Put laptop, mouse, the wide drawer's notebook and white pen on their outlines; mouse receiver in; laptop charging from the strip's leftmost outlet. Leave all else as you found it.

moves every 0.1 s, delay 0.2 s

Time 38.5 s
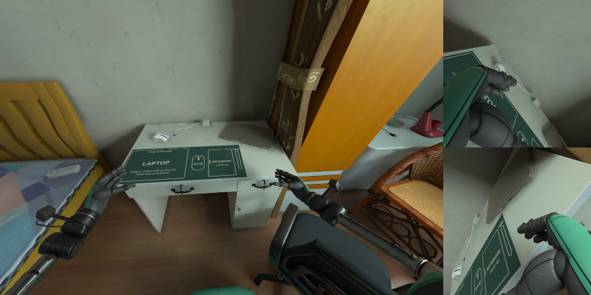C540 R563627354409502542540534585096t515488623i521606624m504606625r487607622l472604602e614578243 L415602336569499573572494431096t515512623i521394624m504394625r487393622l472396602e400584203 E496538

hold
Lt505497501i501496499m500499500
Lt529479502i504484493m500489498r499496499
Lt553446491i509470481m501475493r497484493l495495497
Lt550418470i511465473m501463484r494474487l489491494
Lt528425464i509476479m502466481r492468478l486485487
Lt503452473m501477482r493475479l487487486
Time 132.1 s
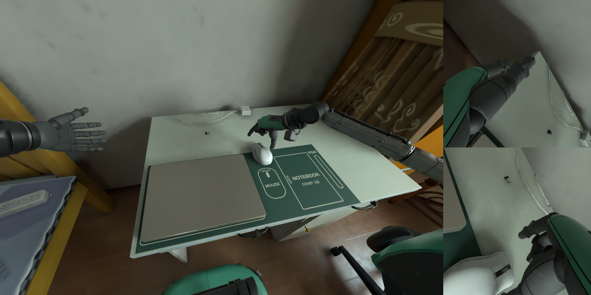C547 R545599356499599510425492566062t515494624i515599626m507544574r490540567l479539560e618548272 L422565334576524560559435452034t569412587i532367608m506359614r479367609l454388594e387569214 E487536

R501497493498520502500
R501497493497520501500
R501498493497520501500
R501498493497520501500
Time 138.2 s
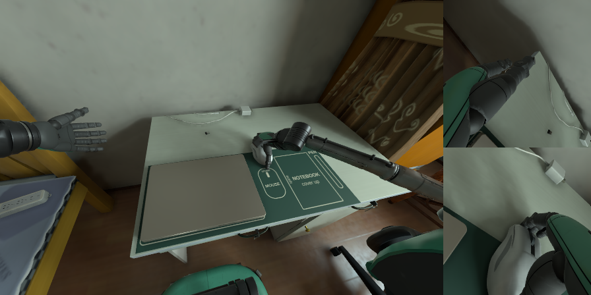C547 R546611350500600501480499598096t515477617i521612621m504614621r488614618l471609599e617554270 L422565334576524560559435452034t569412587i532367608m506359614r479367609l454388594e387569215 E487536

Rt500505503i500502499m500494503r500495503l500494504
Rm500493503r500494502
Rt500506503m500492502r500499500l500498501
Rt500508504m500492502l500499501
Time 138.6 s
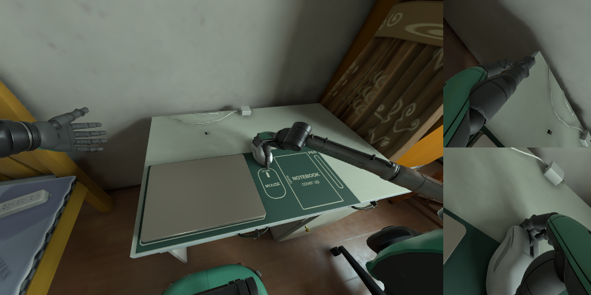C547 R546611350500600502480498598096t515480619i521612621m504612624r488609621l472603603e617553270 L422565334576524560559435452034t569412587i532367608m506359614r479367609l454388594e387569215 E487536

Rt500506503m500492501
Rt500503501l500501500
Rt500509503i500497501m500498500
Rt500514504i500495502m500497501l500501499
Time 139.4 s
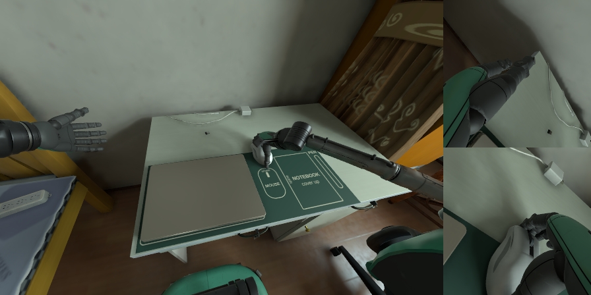C547 R546610350500600502479498598096t516483621i521610621m504609624r488610620l472600605e617553270 L422565334576524560559435452034t569412587i532367608m506359614r479367609l454388594e387569215 E487536

R500498500t499516504
hold
hold
hold
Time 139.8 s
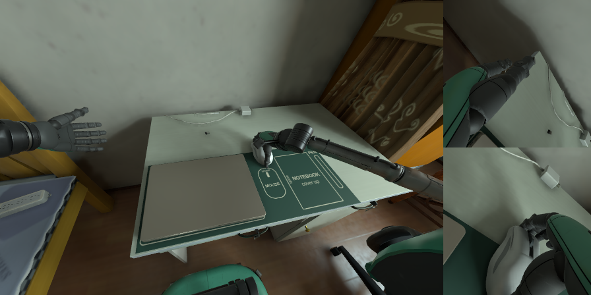C547 R546609350499600506480494598096t516484621i521610622m504609624r487610620l472600605e618552269 L422565334576524560559435452034t569412587i532367608m506359614r479367609l454388594e387569215 E487536

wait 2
R501500498
R501500496t498515504
R501501494
R502501494
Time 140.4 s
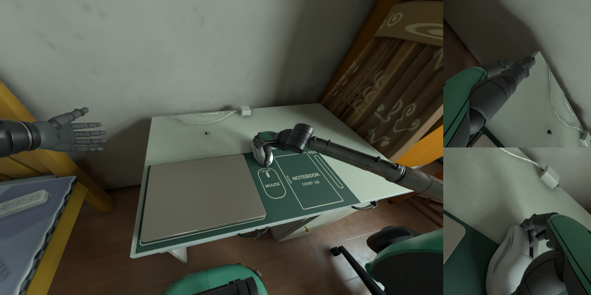C547 R547609349499600506480494598096t516484622i521610622m504609624r487610620l472600605e619552269 L422565334576524560559435452034t569412587i532367608m506359614r479367609l454388594e387569214 E487536

R502501493
R500500502
R499500504
hold
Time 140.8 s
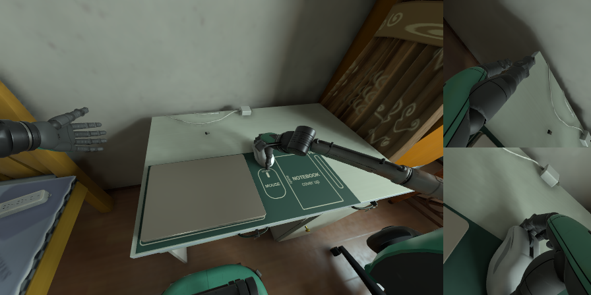C547 R547609348499600505480494598096t515484621i521610622m504609624r487610620l472600605e619551268 L422565334576524560559435452034t569412587i532367608m506359614r479367609l454388594e387569215 E487536

hold
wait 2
R500499500
R500498500
R500496499
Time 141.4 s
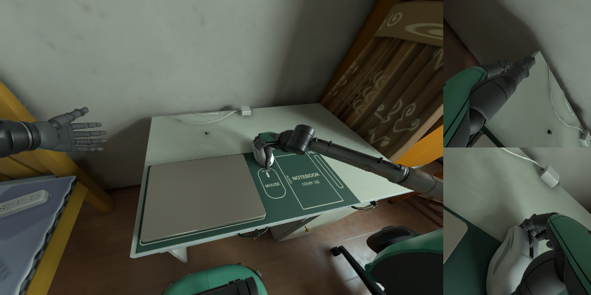C547 R547609348499600505480494598096t515484621i521609622m504609624r487610620l472600605e619551269 L422565334576524560559435452034t569412587i532367608m506359614r479367609l454388594e387569214 E487536

R501496497t498514503i500496501m501492501r501495501
R502497494
R502498491i499496501m500492502r500499500
hold
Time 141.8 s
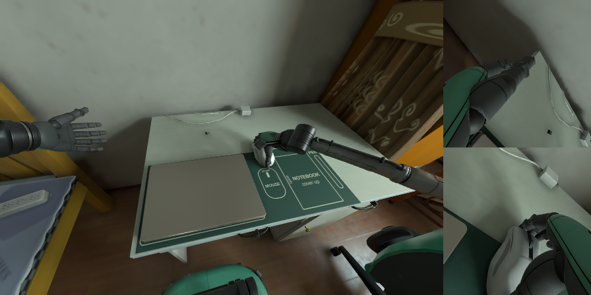C547 R547608348499600506480494598096t515486622i521608622m504608624r488608620l472600604e620550268 L422565334576524560559435452034t569412587i532367608m506359614r479367609l454388594e387569214 E487536

hold
R500500499
hold
R500500498t500509502i500496501m501493501r500499500
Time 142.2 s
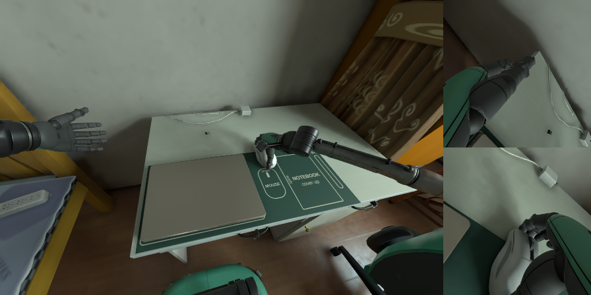C547 R547608346499600506480494598096t514487622i520608622m504609625r487609620l472600604e621549267 L422565334576524560559435452034t569412587i532367608m506359614r479367609l454388594e387569214 E487536

R501500494t500508502i500497501
R502501489t500506502i500498501m500494501r500500501
R503501482r500501500
R503501476t500506502i500498501m500492501r500500501
R503501473t500505501r500498501
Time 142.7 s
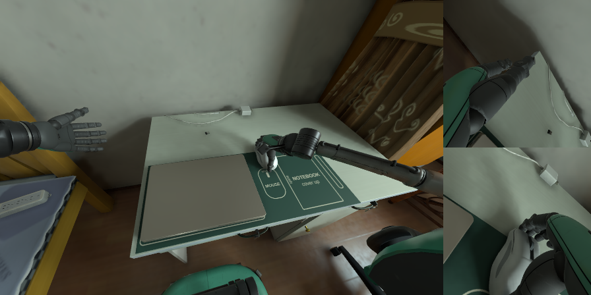C547 R548608341499600506480494598096t515487622i521609622m504610625r487610620l472601604e622546265 L422565334576524560559435452034t569412587i532367608m506359614r479367609l454388594e387569214 E487536

R503501472499500500500i500499500m500493501r500499500
R504501473r500498501
R504500474499500500500r500499500
R504501474
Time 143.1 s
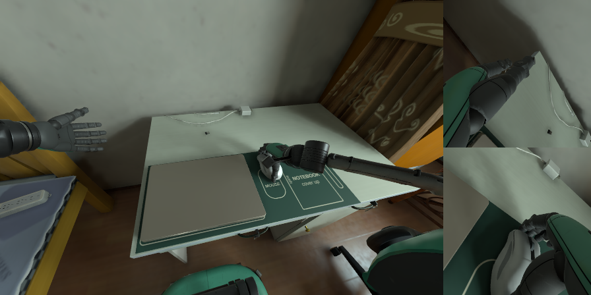C547 R549608330499600505480495598096t515486622i521609622m504609625r487609620l472601604e626537261 L422565334576524560559435452034t569412587i532367608m506359614r479367609l454388594e387569214 E487536

R503501475499500499500
R503501479
R502500484499500500500
R501500491
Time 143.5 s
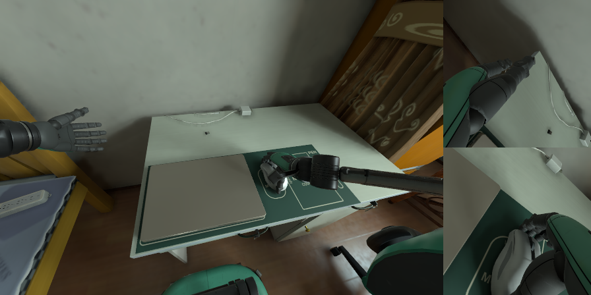C547 R551608320500600504480496598096t515487622i521609622m504609625r487609620l472601604e627528258 L422565334576524560559435452034t569412587i532367608m506359614r479367609l454388594e387569214 E487536

hold
hold
hold
hold
R500500504
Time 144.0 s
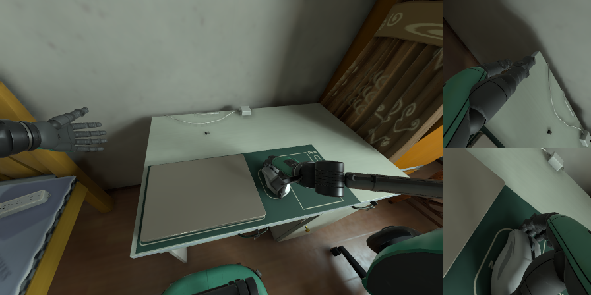C547 R551608318500600503480497598096t515487622i521609622m504609625r487609620l472601604e627526257 L422565334576524560559435452034t569412587i532367608m506359614r479367609l454388594e387569214 E487536

R500500507
R500500509
R501500510
R501500510
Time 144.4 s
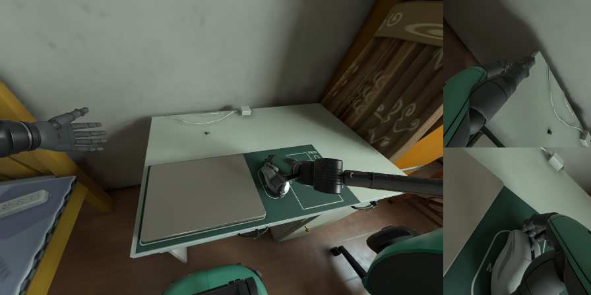C547 R551609320500600503480497598096t515486622i521609622m504609625r487609620l472602604e627528258 L422565334576524560559435452034t569412587i532367608m506359614r479367609l454388594e387569215 E487536

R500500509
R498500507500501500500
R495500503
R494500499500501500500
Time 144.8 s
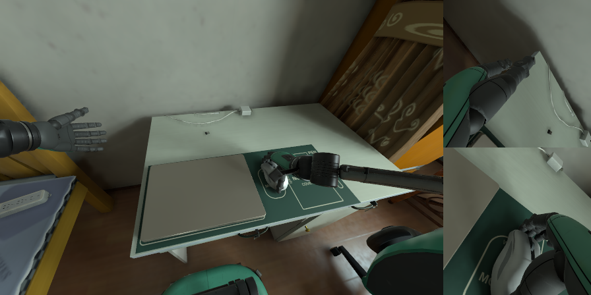C547 R551609324500600503480497598096t516486622i521608622m504609625r487609620l472602604e627531259 L422565334576524560559435452034t569412587i532367608m506359614r479367609l454388594e387569215 E487536

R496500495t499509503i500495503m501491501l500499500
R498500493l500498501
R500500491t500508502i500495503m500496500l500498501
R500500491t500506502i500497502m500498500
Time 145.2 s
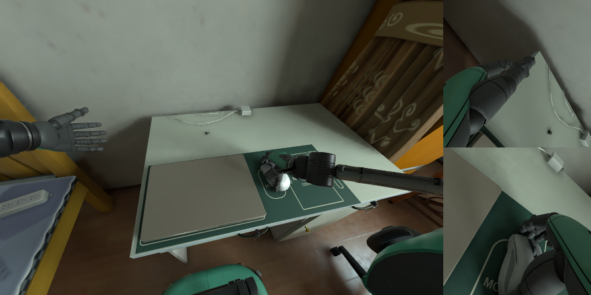C547 R549609322500600503481497598095t515494625i521605624m504601626r487608620l472599605e626533259 L422565334576524560559435452034t569412587i532367608m506359614r479367609l454388594e387569214 E487536

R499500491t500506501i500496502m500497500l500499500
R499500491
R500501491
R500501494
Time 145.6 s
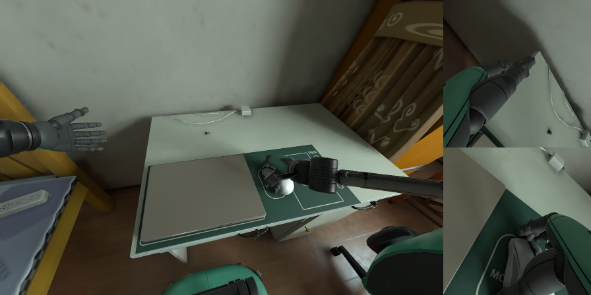C547 R549609319500600503481497598083t514502626i521600626m504599625r487608620l473595607e627531258 L422565334576524560559435452034t569412587i532367608m506359614r479367609l454388594e387569214 E487536

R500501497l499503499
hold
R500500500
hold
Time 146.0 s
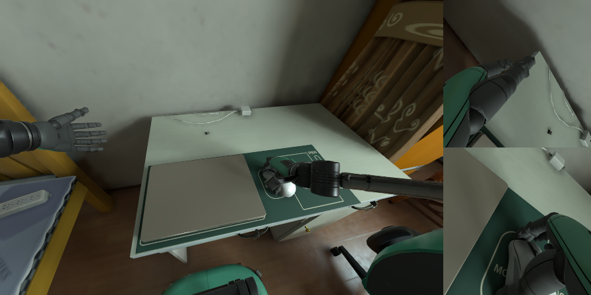C547 R549608317500600503481497598079t514504626i521598627m504598625r487608620l473596607e627530258 L422565334576524560559435452034t569412587i532367608m506359614r479367609l454388594e387569214 E487536

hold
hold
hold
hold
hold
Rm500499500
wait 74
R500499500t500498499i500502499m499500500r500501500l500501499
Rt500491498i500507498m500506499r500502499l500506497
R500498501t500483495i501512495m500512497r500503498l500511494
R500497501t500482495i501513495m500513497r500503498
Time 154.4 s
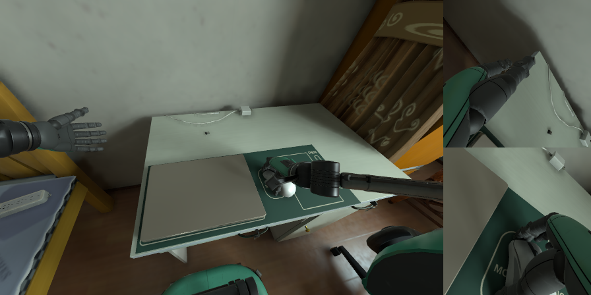C547 R549608317500600503481497598082t515501626i520597627m504598625r487609620l472596606e627530258 L422565334576524560559435452034t569412587i532367608m506359614r479367609l454388594e387569214 E487536

Rm500508498l500505497
Ri500506497l500504497
Ri500505497
hold
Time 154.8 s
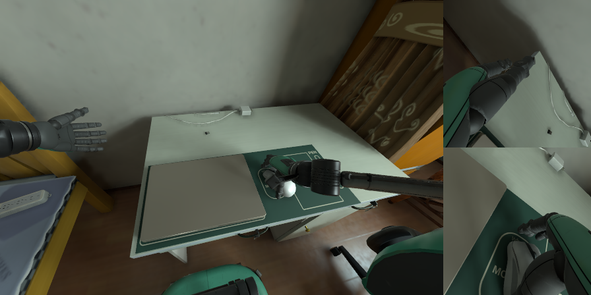C547 R549608318500600503481497598096t515483621i521607624m504612622r487612618l472607601e627529258 L422565334576524560559435452034t569412587i532367608m506359614r479367609l454388594e387569214 E487536

Rl499503498
hold
R500499500 L500499500
R500493500l500501499e500494498 L500492499e505500501
R500483500e501488496 L500482499501500500500e510497502
R501476500501500500500e501483494 L500474499e513492503
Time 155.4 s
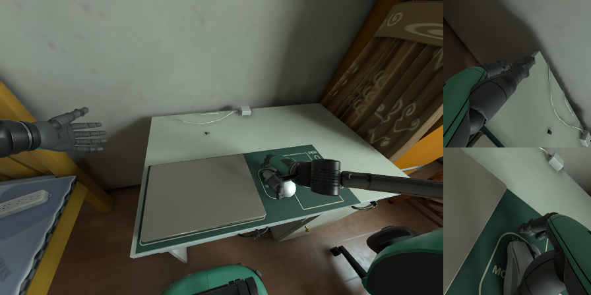C547 R549607318500600503481497598096t515482620i521607624m504612622r487612618l472609599e627529258 L422564334576524560559435452034t569412587i532367608m506359614r479367609l454388594e388569215 E487536

R501475499e501485494 L501476499e514490504
R500480499e500488494 L500480500e514490504
R499487500499500500500e500494496 L500489501499500500500e514494503
R500497500 L500499501e512501503
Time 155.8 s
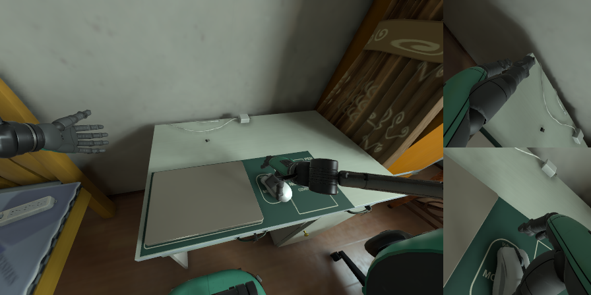C544 R548608322500600504481496598096t515482620i521607623m504612622r487612618l473607600e626532260 L421564338576523561559436451034t569412587i532367608m506359614r479367609l454388594e392575220 E487536

R500501500 Le506504502
hold
hold
hold
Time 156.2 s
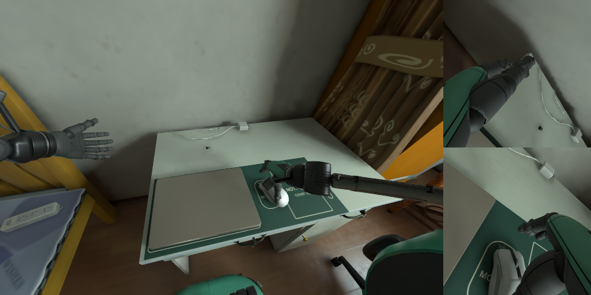C544 R547611324500600502481498598096t515482620i521607623m504612622r487612618l473607600e626537262 L420568340576524561559435452034t569412587i532367608m506359614r479367609l454388594e395580223 E487536

B499500500
L500499500 B493501500
B482503500
B469506500
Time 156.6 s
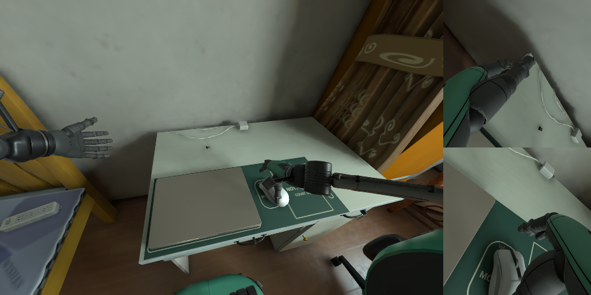C544 R548610324500600503481497598096t515482620i521607623m504612622r487612618l473607600e626536261 L420568340576524561559435452034t569412587i532367608m506359614r479367609l454388594e395580222 E487536

R500497496 B458508500
B449509500
B442510500
B437511500
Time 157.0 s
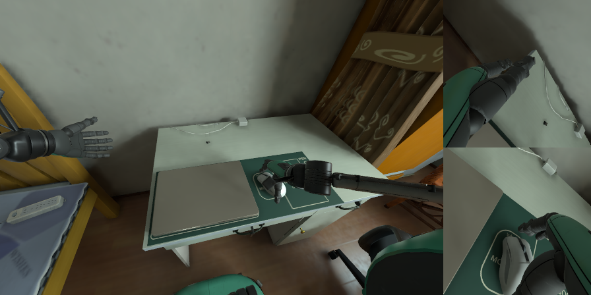C544 R547611324500600502481498598096t515482620i521608623m504612622r487612618l473608600e626536258 L420568340576524561559435452034t569412587i532367608m506359614r479367609l454388594e395580219 E487536

Rl499503498 B434512500
B433513499
Rl499502499 B433513499
B436512500
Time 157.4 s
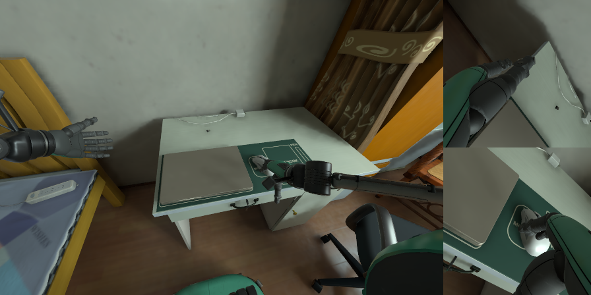C544 R547611324500600503481497598096t515482620i521608623m504612622r487612618l472609599e626536258 L420568340576524561559435452034t569412587i532367608m506359614r479367609l454388594e395580219 E487536

Rl500499500 B441510500
B448509500
B457508500
B468506500
